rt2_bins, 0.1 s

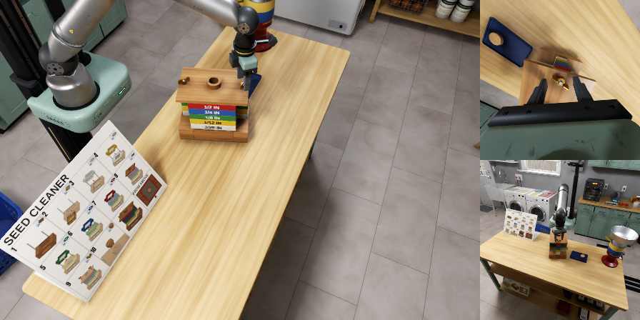R 607 208 227, 0 -1 -100, 69 -72 0, 52. Base. Camera 955 -620 1052, -23 53 -82, 91 41 1

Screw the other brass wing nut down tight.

0 128 129 128 128 128 167 135 128 128 128
